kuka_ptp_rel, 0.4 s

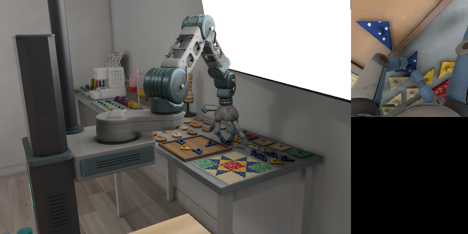R joints 25 -50 41 103 2 33 24, 589 94 25, 7 0 -100, 100 1 7, 17, tips 0 -18 158, 124 0 138, 0 18 158, -124 0 138. Torso joints 568. Base. Camera -245 -963 465, 46 85 -24, 87 -48 -3

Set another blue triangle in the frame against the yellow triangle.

PTP_REL {A1 -0.01, A2 0.02, A3 0.04, A4 -0.06, A5 -0.01, A6 0.03, A7 -0.01}
GRIP(5.8)
SET_thumb({thumb_x 0.0, thumb_y 5.6, thumb_z 0.1})
SET_middle({middle_x 0.0, middle_y -1.5, middle_z -0.1})
